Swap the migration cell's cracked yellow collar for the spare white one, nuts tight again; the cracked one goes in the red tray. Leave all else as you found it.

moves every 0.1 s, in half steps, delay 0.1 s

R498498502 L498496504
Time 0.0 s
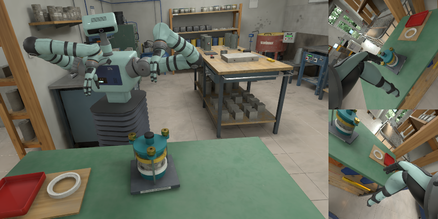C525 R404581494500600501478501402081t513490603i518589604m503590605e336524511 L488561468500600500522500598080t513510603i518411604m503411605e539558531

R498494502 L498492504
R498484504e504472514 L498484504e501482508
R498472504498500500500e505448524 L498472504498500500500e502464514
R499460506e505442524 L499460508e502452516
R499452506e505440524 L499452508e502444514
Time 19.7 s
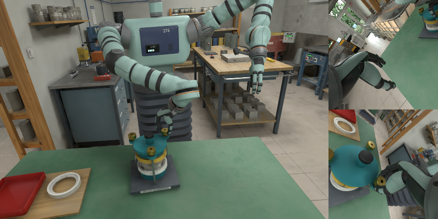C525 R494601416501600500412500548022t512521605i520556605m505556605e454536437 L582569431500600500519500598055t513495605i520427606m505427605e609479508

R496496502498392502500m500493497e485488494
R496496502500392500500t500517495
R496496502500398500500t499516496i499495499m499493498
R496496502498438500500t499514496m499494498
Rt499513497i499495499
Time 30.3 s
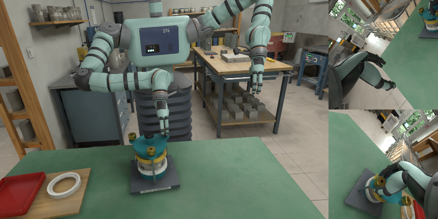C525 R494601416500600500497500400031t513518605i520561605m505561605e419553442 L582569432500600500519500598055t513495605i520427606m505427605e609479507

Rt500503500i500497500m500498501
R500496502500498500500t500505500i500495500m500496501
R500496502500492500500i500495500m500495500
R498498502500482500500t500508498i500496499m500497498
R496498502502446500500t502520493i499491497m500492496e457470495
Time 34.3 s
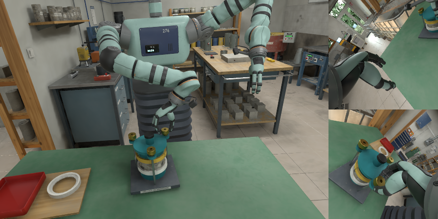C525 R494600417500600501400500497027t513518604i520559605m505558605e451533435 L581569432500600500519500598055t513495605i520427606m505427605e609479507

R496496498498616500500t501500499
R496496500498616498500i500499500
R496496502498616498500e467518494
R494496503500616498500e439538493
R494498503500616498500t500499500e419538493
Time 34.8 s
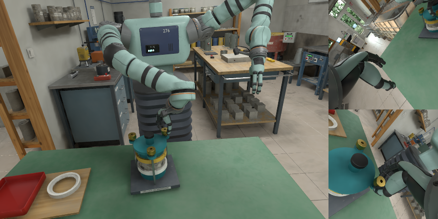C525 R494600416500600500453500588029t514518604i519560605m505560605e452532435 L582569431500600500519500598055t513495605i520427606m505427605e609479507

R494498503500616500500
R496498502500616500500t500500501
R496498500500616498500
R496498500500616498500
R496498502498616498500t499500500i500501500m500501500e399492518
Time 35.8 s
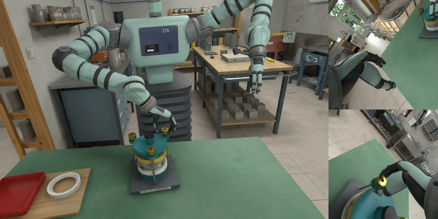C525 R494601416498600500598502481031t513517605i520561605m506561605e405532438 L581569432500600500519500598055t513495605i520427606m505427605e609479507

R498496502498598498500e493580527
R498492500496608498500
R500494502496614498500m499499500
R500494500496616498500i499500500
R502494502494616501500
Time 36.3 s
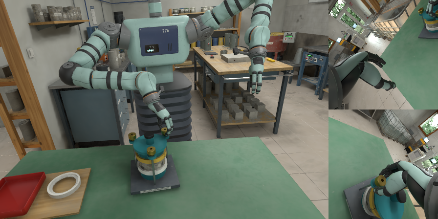C525 R493601416500600503537502407031t513517605i521561605m505561605e412551443 L581569432500600500519500598055t513495605i520427606m505427605e609479507

R502494502494604503500e589548506
R500494502496560502500m501500500
R500494502496520500500
hold
hold
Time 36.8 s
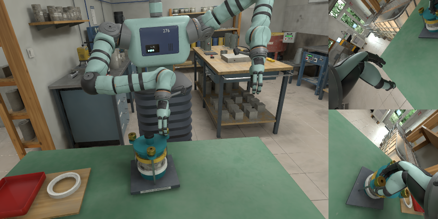C525 R494600416500600500477500403031t513517605i520561605m506561605e424558444 L582569432500600500519500598055t513495605i520427606m505427605e609479507

hold
Rt500501500
Rt500505500i500496500m500496500
R498498502500498500500
R498498502500492500500t500504500i500496500m500496500
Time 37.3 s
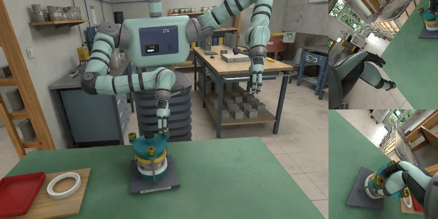C525 R494600416500600500478500403027t513520605i520560605m506559605e424558444 L582569432500600500519500598055t513495605i520427606m505427605e609479507

R496496502500480500500t500505499
R496498502500446500500t501518494i499492498m499492497
R498498502502410500500t502529488i498486495m499487494
R496498502502392500500t502529488i498486495m499486494
R496496502500388500500i498485495m500485494
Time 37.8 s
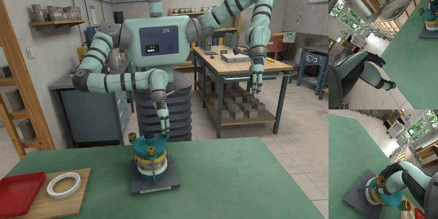C525 R494601416499600501529501404022t513523604i519558605m505558605e410550443 L582569432500600500519500598055t513495605i520427606m505427605e609479507

R496496502500388498500t502528488e445436494
R498498504502392498500t502527489i499485496
R498498504502400500500t502525491i499486497m500486495e499422476
R496496502502408500500t503523491i499488497m500487495
R498498500502408500500t503520493i499490497m500489496
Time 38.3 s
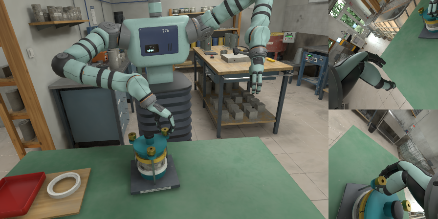C525 R494600416499600500597501474021t512524604i520557605m505558605e405532438 L581569431500600500519500598055t513495605i520427606m505427605e609479507

R498498500502400500500t503516495i499492498m500491497
R498496502502392500500t501514496i499493498m500492498
R498496504502390500500t501513497
R498498504502388500500i499494499
R498498504502388500500
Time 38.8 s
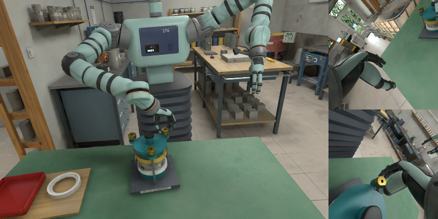C525 R494600416500600500574500567022t512522604i520557605m505558605e422538435 L582569431500600500519500598055t513495605i520427606m505427605e609479507

R498496504500390502500t502514496m500493497
R498496504498390502500t502513497m500494498
R496496504498390502500t502512497i499496499
R496496504498390502500t501511497m501495499
R496496504498390502500t500511497m501496499e570484510
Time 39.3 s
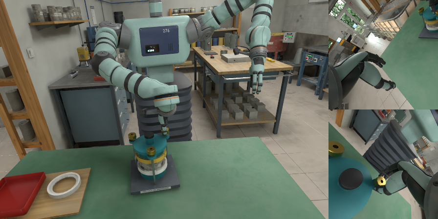C525 R494600416501600501488500599023t513521605i520557605m505557605e444537435 L582569431500600500519500598055t513495605i520427606m505427605e609479508

R496496504498390502500
R496496502498390502500t499512497
R496496502498388502500e506492499
R496496502498388502500t500514497i499495499m500495498e491488495
R496498502498390500500e475502493
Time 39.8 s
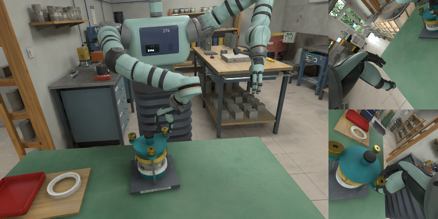C525 R494600416501600501408500538023t513521605i520557605m506557605e453535436 L582569432500600500519500598055t513495605i520427606m505427605e609479508

R496494502498416500500
R496490502498462500500t501512497e487494495
R496490502500490500500t501511497i499496499e502482496
Rt501510497m500496498e504492500
Rt500509498i499497499
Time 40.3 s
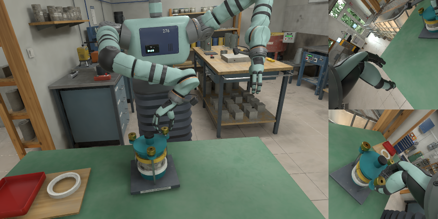C525 R494599416500600500402500478023t513521605i520557605m506557605e449533435 L582569432500600500519500598055t513495605i520427606m505427605e609479508

Rt500510498i499496499
R496496502t501514496i499494498m500494498
R496480502500502500500t501519494i499492497m499492497
R496456502500504500500i499492498
R478448499500520500500t501520494i499491498m500491497
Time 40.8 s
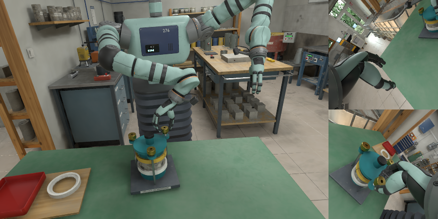C525 R494596416500600500402500480022t513522604i520557605m505557605e449529434 L582569432500600500519500598055t513495605i520427606m505427605e609479507

R447456496500548500500t502522492i499489497m500489496
R416472490500574500500t502522493
R390488487500590500500t501520493
R375494485500598500500t501519494i498490498m500490497
R371496485500602500500t501518494i498491498m500491497
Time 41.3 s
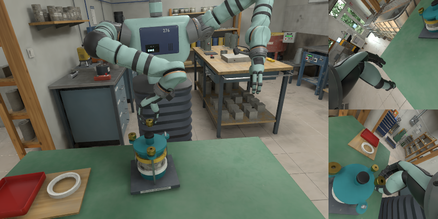C525 R477589414500600500405500530022t513523604i521557605m505557605e437519431 L582569432500600500519500598055t513495605i520427606m505427605e609479507

R371502485502602500500t501517495i498492498
R374508487502602500500t501515496m500492498
R390532489500602500500t501513496i499493498m500493498
R421570493500600500500t501512497i499494498
R451600498500598502500t501511497m500494498
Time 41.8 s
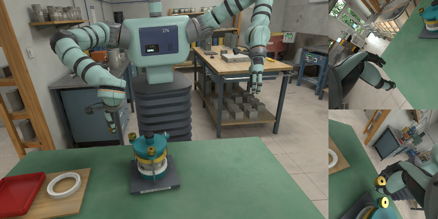C525 R442595409501600500482500598023t513522604i520557605m506557605e406522437 L581569432500600500519500598055t513495605i520427606m505427605e609479508

R474614501500598502500t501512497e466598532
R488608501498586500500t501514497m500493498e470602538
R493592505498564498500t501516495i499493498m500492497e484582534
R497580506498540498500i498492498e505564522
R498576502e530562515
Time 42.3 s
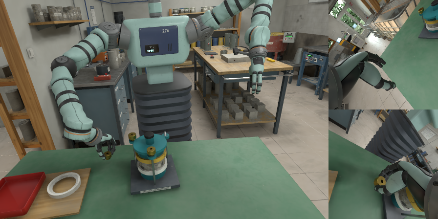C525 R436624409500600501556499583022t513522604i520557605m506557605e401545444 L581569431500600500519500598055t513495605i520427606m505427605e609479507

R500568502498502500500e543560509
R502552504t502518495i499491498m499491497
R504534504t502519494
R502518502m500490496
R500508502
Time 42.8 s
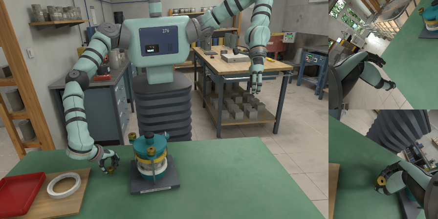C525 R436639409500600501559499581022t513523604i520557605m505557605e411556446 L582569431500600500519500598055t513495605i520427606m505427605e609479507

Rt501517495m500491497
R500498504498500500500
hold
Rt501516495i499492498m500492497
Rt501515496
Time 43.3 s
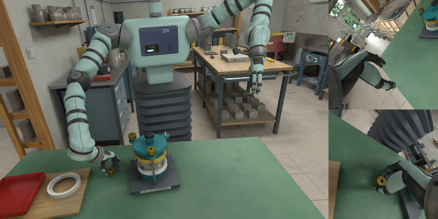C525 R436640409500600500559500581022t513522604i520557605m505557605e410556446 L581569432500600500519500598055t513495605i520427606m505427605e609479507

Rt500508498i499496499m500496499
Rt500501500i499500500m499500500
Rt500499500i500501500m500501500
Rt500499500i500502500m500502500
Rt500499500i500502500m500502500
Rt500498500i500503500m500503500
Rt500491500i500508500m500508500
Rt500486500i500513500m500513500
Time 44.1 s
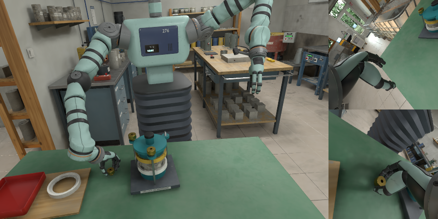C525 R436640409500600500559500581028t513519605i520560605m505560605e410556446 L581569432500600500519500598055t513495605i520427606m505427605e609479507

Ri500510500
Rt500493500i500506500
hold
hold
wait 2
R500484502
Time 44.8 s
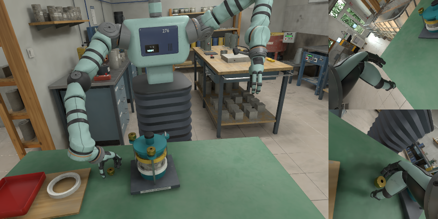C525 R436640409500600500559500581054t513505605i520572605m505573605e410556446 L581569432500600500519500598055t513495605i520427606m505427605e609479507

R500460502
R498448502500514500500
R498448502500540500500
R500444502500568498500
R502432502500588498500
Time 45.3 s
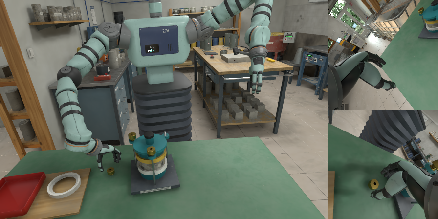C525 R436629409499600499575501567054t513505605i520572605m505573605e394548450 L582569431500600500519500598055t513495605i520427606m505427605e609479507

R502424502500598498500
R502422504500602498500
R506422501500602498500e436422540
R506426499500598498500e457410525
R510432499500588498500e477408511
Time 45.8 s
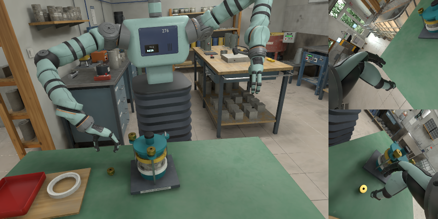C525 R437609409498600500598502479054t513505605i520572605m505573605e374527461 L581569432500600500519500598055t513495605i520427606m505427605e608479507

R516446498500572496500e494424499
R520456496500562496500e498460500
R522460495500560498500e496494504
R531464488500570500500
R546470476500584500500
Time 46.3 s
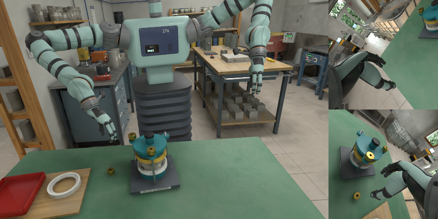C525 R442596407499600501563501423054t513505605i520572605m505573605e374519460 L581569431500600500519500598055t513495605i520427606m505427605e608479507

R559478469498596500500
R566488466496602500500
R570496464496602500500
R570498466498602502500e634530420
R569496468500602502500e651510428
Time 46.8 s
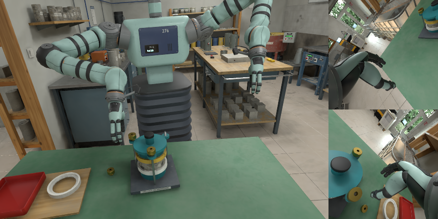C525 R459593398501600501476501403054t513505605i520572605m505573605e399531441 L581569431500600500519500598055t513495605i520427606m505427605e608479507

R569496470500602502500e658498443
R562500483500580504500e650442456
R537500492500552502500e629382471
R517492490498538500500e606388490
R513490488498532500500e591432503 Le496498496
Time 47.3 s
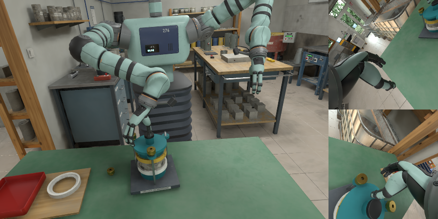C525 R474594392500600501419501441054t513505605i520572605m505573605e430518431 L582569431500600500519500598055t513495605i520427606m505427605e608479507

R513492488500530500500e582464508 Le500506500
R515494490500530500500e574484511
R519496490500530500500e570498514
R521498489500534500500e570514516
R521498491500532500500e562524517
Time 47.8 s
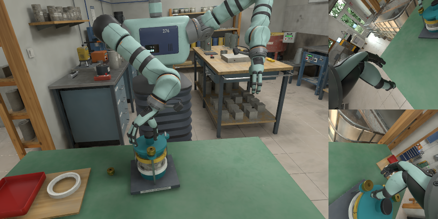C525 R479593388500600500404500472055t513505605i520572605m505573605e456509435 L582569432500600500519500598055t513495605i520427606m505427605e609479507

R514498496500520500500e538522512
Re517508506
hold
hold
hold
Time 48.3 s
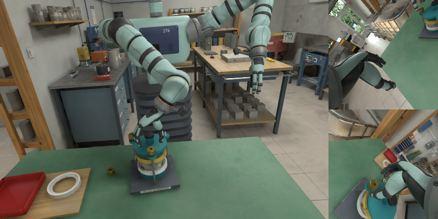C525 R482593387500600500401500484055t513505605i520572605m505573605e461510437 L582569432500600500519500598055t513495605i520427606m505427605e609479508

hold
hold
R498514504t500504500i500496500m500496500
R498532504t500509500i500490500m500490500
R496532504t500511500i500488500m501488500
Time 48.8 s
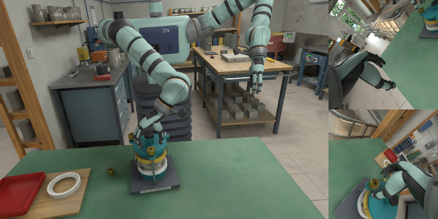C525 R482597387500600500401500484047t513509605i520568605m505569605e462514437 L582569432500600500519500598055t513495605i520427606m505427605e609479507

R496524504t499511500i500488500m501488500
R496516502t499510500i500492500m500489500
R496506502t500509500i500494500m500495500
Rt500504500i500499500m500496500
R498498502t501511497i499494498m500495498
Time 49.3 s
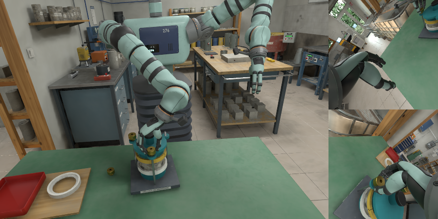C525 R482601387500600500401500484025t512520605i520557606m506556606e462517437 L582569432500600500519500598055t513495605i520427606m505427605e609479507

Rt502523492i498487496m499489495
Rt504531486i498483494m499485492
Rm499485493
Rt504531486i497481493m499484493
Rt504531487
Ri497481494
hold
Rt505528489i497483495m501487495
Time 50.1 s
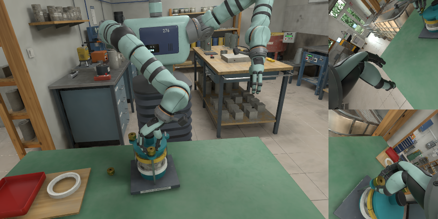C525 R482601387500600500401500484020t512522604i521556605m504554605e462518437 L582569432500600500519500598055t513495605i520427606m505427605e609479507

R498498502500492500500t504526490i496485495m501488495e492504497
R498498502500482500500t503523492i497487495m501490496e483496494
R496498500500464498500t502520494i498487496m501491497
R496498498500444498500t500518494i498488496m501493497
R498498496500430500500t498519494i498487496
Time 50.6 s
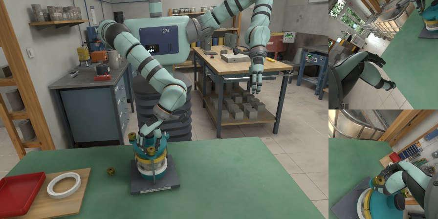C525 R482601388500600500407500464021t516521604i520557605m504552604e459515436 L582569432500600500519500598055t513495605i520427606m505427605e609479507

R499498494500420500500t495520494i498486496
R499498494500416500500t495522492i498484495m501494497
R500498496502422500500t495524491m501492497
R500498500502452500500t500525491m500490496
hold
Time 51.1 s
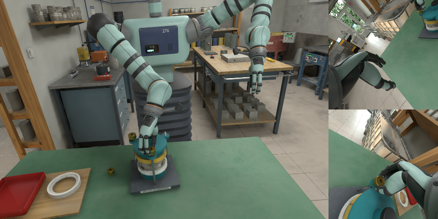C525 R482601387499600500454500411021t510521604i520555605m505554605e445506433 L582569431500600500519500598055t513495605i520427606m505427605e609479507

hold
Rt505525492
R498498504500496500500t504519495i498489497m500492497
R500498504500476500500t501506499i499496499m500497499e473510495
R502498502502454498500t499500500i500499500m500499500
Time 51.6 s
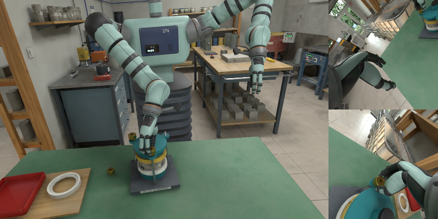C525 R482601387499600500462499408021t510521604i520556605m504554605e442506432 L582569431500600500519500598055t513495605i520427606m505427605e609479507

R500500502502428498500m500499500
R500498502500408500500t500501500
R498498504500400500500
R498500504502398498500e448492506
R498500504502398498500t501503499
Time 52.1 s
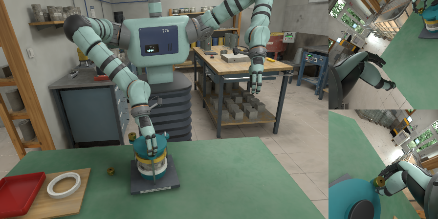C525 R482601386499600500535500406024t509520604i521557606m504556606e427506432 L581569432500600500519500598055t513495605i520427606m505427605e609479508

R500498504500398500500m501497499
R498496504500400500500i499497499e548486496
R500496504502400500500t504507499i499495499e536514496
R501496506502398500500t504514497i499492498m500494497e513548492
R497498506502400500500t504524493i499490497m500491496e511574493
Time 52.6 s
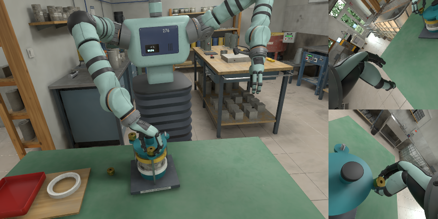C525 R483601386500600499597500477024t510519604i520556605m505555605e431503432 L582569432500600500519500598055t513495605i520427606m505427605e609479508

R496496504502400502500t504528490i498488496m500489495e524590495
R496498504502408502500t503526491m500489496
R496498504502444502500t503524492i498489496m500490496
Rt502521494i498488497
Rt502518495i498490498m500491497
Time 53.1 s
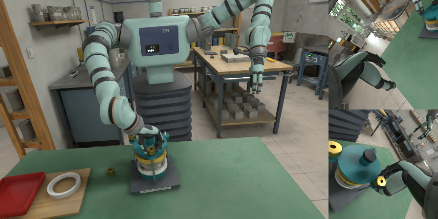C525 R482601386500600500587500549022t511521604i520556605m505555605e439523432 L582569432500600500519500598055t513495605i520427606m505427605e609479508

Rt501514497i499493499m500493498
R495498505t501508498i499496499m500496499
Rt501503499i500498499m500498499
R496498504500510500500t501500500i500500499m500500499
R496498502500550500500t501499500i500501500m500501500e443466499
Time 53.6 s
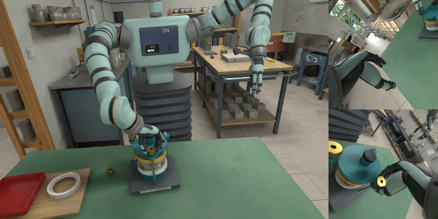C525 R482601387500600500589500546024t510520604i521557605m505556605e438522432 L582569432500600500519500598055t513495605i520427606m505427605e609479508

R494498503498592500500t501499500i500502500m500502500
R496494504498610498500t501498500i500502500m500502500
R498492504500614496500t500496500i500504500m500503500
R500494502500616498500t500497500i500503500
R502496502500616498500
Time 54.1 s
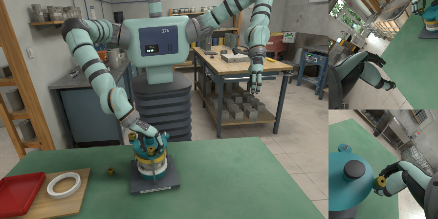C525 R482601387500600501587501451032t511516604i521561605m505561605e426504432 L581569432500600500519500598055t513495605i520427606m505427605e609479508

R500494502498614498500e575450505
R498494500496614500500t501501500e569472506
R494496501498616502500t502501500i499499500e546504501
R492498503500616502500e519536494
R493498505500616502500e515554492
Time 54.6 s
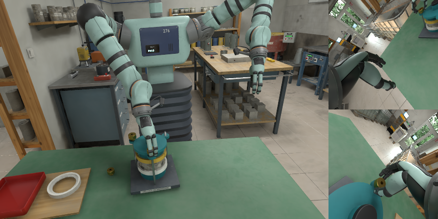C525 R483601386501600500496500400032t512516604i520561605m505561605e439501433 L582569432500600500519500598055t513495605i520427606m505427605e609479507

R493500507500614502500t501501500e548548498
R496498504500614502500
R500496504500614502500t500501500
R501496506500614502500
R499496506500606502500
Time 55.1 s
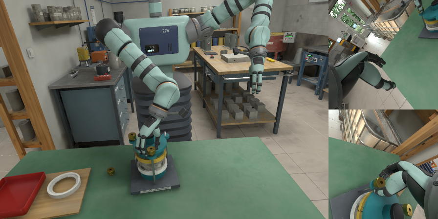C525 R482601386501600500410501457032t512517604i520561605m505561605e455514434 L582569432500600500519500598055t513495605i520427606m505427605e609479507

R498496504500566502500e548546518
R496496504500522500500
hold
hold
hold
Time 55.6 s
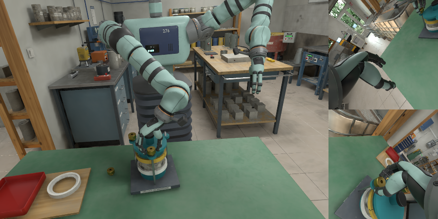C525 R482601387500600500401500485031t512517604i520561605m505561605e461519436 L581569432500600500519500598055t513495605i520427606m505427605e609479508

hold
Rt500505500i500495500m500495500
R498498502500498500500
R496498502500492500500
R496496502500480500500t501505499i500497499m500497499
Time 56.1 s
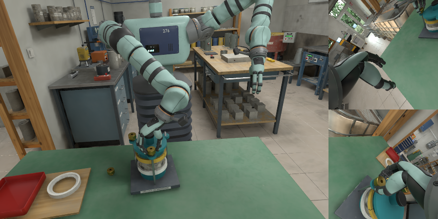C525 R482601387500600500401500483025t512520605i520558606m505558606e461519437 L582569432500600500519500598055t513495605i520427606m505427605e609479507

R496496502500446500500t502518495i499492498m500492497
R496498500500408500500t503528489i498487495m499487494
R496496500500392500500
R496496502500388500500t502528490i499487496m500487495
R496498502502388500500t501526490e406480489
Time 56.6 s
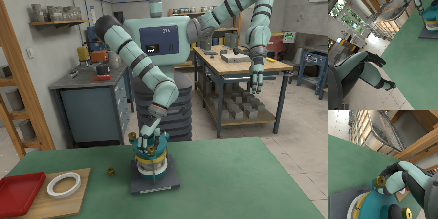C525 R482601387499600500437499422022t514522604i519556605m504556605e451508434 L582569432500600500519500598055t513495605i520427606m505427605e609479507

R496498500502388498500t500525491m500488496
R496498500502388498500t500520493i498489497m500490496
R498498502500390500500t500517495i498492498m500492497
R496498502500390498500t500513497i498494499m500494498e452488506
R496498502502388498500t500511497i499495499m500495498
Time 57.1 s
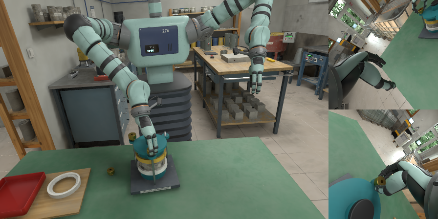C525 R482601387500600500548500412023t513522604i520557605m505557605e425504432 L581569432500600500519500598055t513495605i520427606m505427605e609479507

R498498502500388500500t500509498
R498496500500388498500t500508498i499495499m500495499e540502497
R500496502502388498500t500511497i499494498m500494498e525538493
R500496502502388500500t501516496i499494498m500493498e513570492 Le498498496
R496498502500388502500e523594493
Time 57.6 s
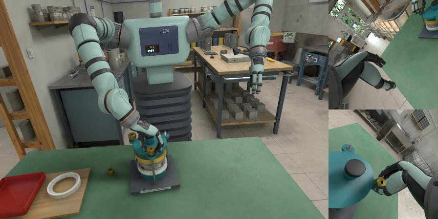C525 R483601387501600500600499501023t512520604i520555605m505556605e431509432 L581569431500600500519500598055t513495605i520427606m505427605e609479507

R494498501500398502500t501522493i499493498m500493497e549600502
R496498500500440502500t501521494m500492497
R498498502500480502500t500518495i499491498
R498498504500496500500
hold
